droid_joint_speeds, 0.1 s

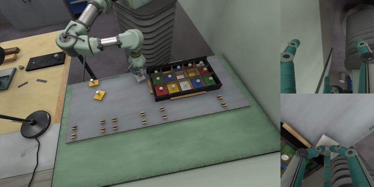R joints 55 70 -71 133 -142 106 39, 334 -321 68, 0 0 -100, -98 19 0, 14, tips 0 -15 146, 13 8 146, -13 7 146. L joints 158 12 -131 131 -60 85 -41, 264 158 353, -12 39 -91, 4 -92 -39, 142, tips 0 82 147, 71 -41 147, -71 -41 147. Torso joints 384. Base. Camera 779 -590 679, -46 26 -85, 63 77 -11

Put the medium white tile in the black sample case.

[0.44, -0.11, 0.05, 0.06, 0.18, 0.42, -0.42, 1.00, 0.000, 0.000, 0.000, 0.000, 0.000, 0.000, 0.000, 0.000, 0.000, 0.00, 0.00, 0.00, 0.00, 0.00, 0.00, 0.00, 0.00, 0.000, 0.000, 0.000, 0.000, 0.000, 0.000, 0.000, 0.000, 0.000, 0.000, 0.000, 0.000, 0.00]
